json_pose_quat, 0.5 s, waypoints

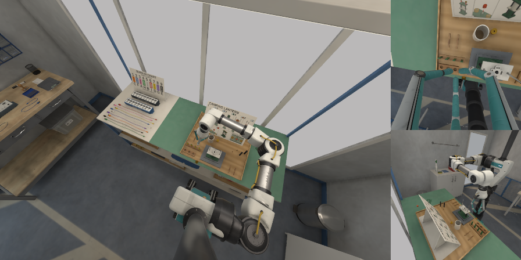R 419 170 211, -1 14 -99, -39 -91 -13, 18, tips 0 -15 199, 13 8 199, -14 7 200. Base. Camera 37 23 1135, 43 20 -88, 42 -91 0
{"arm": {"position": [0.419, 0.170, 0.211], "rotation": [0.070, -0.978, 0.198, 0.021], "gripper": 0.018, "thumb": [0.000, -0.015, 0.199], "index": [0.013, 0.008, 0.199], "middle": [-0.014, 0.007, 0.200]}, "base": [0.000, 0.000, 0.000]}

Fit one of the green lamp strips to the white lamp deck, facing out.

{"arm": {"position": [0.420, 0.234, 0.165], "rotation": [0.087, -0.816, 0.567, 0.065]}}
